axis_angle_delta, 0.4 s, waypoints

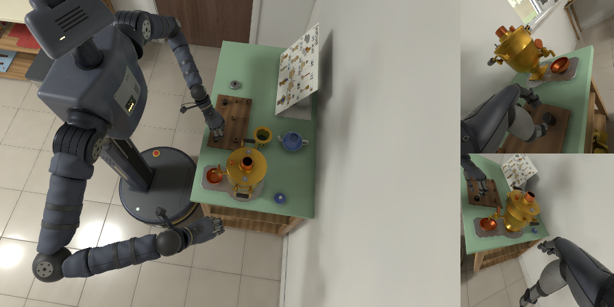R 428 -340 268, 0 0 -100, 73 68 0, 96, tips 15 -12 123, 21 106 124, 4 106 125, -13 107 122, -28 104 102. L 360 146 65, 16 -14 -98, -72 66 -21, 38, tips 14 -20 124, 24 -73 125, 7 -74 125, -9 -40 65, -21 -39 59. Base. Camera 542 -484 1313, -7 40 -92, 98 19 1

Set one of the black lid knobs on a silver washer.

right position: 0.0 0.0 0.0; thumb: 0.0 0.0 0.0; index: 0.0 0.0 0.0; ring: 0.0 0.0 0.0
left position: 0.0 -0.3 -3.3; rotation: -0.64 0.08 0.76 0.7; gripper: 3.8; thumb: 0.0 0.0 0.0; index: 0.0 0.0 0.0; middle: 0.0 0.0 0.0; ring: 0.0 0.0 0.0; little: 0.1 0.0 -0.1
